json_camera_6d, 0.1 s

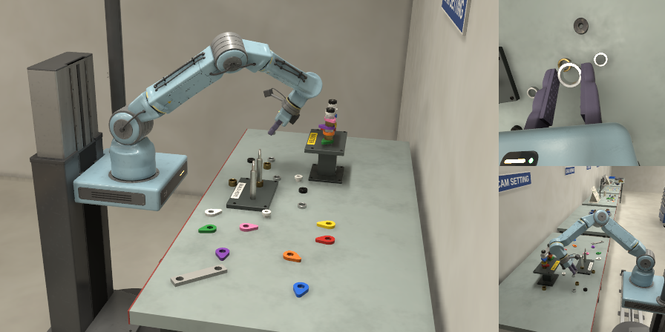R 83 -128 2093, -57 71 41, 21 -36 91, 26. Base. Camera 783, 2 -93 -37
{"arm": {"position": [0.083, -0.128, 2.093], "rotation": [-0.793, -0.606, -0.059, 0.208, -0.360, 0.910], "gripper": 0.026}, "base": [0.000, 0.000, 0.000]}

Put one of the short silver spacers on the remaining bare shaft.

{"arm": {"position": [0.076, -0.127, 2.040], "rotation": [-0.764, -0.645, 0.026, 0.325, -0.350, 0.878], "gripper": 0.018}, "base": [0.000, 0.000, 0.000]}
